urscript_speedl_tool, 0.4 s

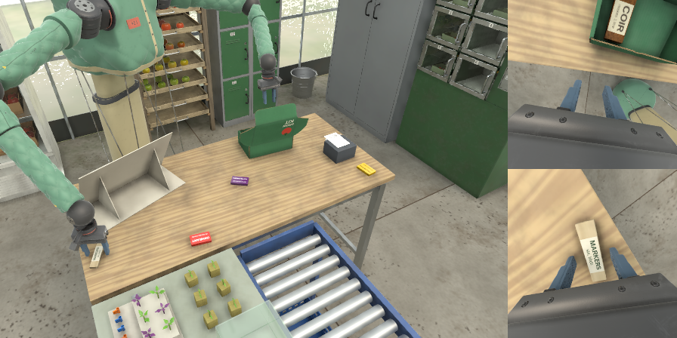R -588 1113 878, 0 100 0, -100 0 -8, 62. L 83 973 1783, 6 99 -13, -92 0 -40, 40. Base. Camera 1135, 0 63 78, 100 0 0

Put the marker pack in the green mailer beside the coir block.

speedl(in_tool([-0.002, 0.001, 0.009, 0.00, -0.01, 0.00]), a=5) # right
rq_move(110) # right
speedl(in_tool([-0.001, 0.001, 0.001, 0.00, 0.00, 0.00]), a=5) # left
rq_move(162) # left
set_base([0.000, 0.000, 0.000])
